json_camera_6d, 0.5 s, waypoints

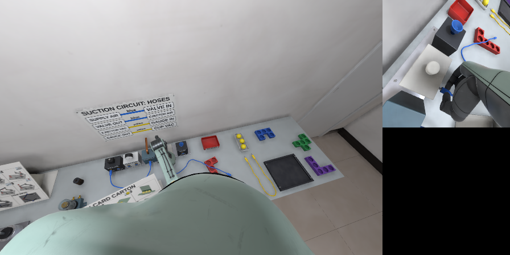R -196 251 978, -50 60 63, 86 23 46, 0, tips 21 42 128, 25 68 131, 8 54 76, -14 52 67. Base. Head 20 55. Camera 993, 0 -58 -81
{"arm": {"position": [-0.196, 0.251, 0.978], "rotation": [-0.131, -0.766, 0.629, 0.859, 0.229, 0.458], "gripper": 0.000, "thumb": [0.021, 0.042, 0.128], "index": [0.025, 0.068, 0.131], "middle": [0.008, 0.054, 0.076], "ring": [-0.014, 0.052, 0.067]}, "base": [0.000, 0.000, 0.000], "head": [0.353, 0.953]}

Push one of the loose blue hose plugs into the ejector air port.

{"arm": {"position": [-0.198, 0.247, 0.981], "rotation": [-0.131, -0.768, 0.627, 0.859, 0.229, 0.459], "gripper": 0.000, "thumb": [0.025, 0.061, 0.119], "index": [0.030, 0.046, 0.114], "middle": [0.008, 0.054, 0.076], "ring": [-0.014, 0.052, 0.067]}, "base": [0.000, 0.000, 0.000], "head": [0.353, 0.953]}
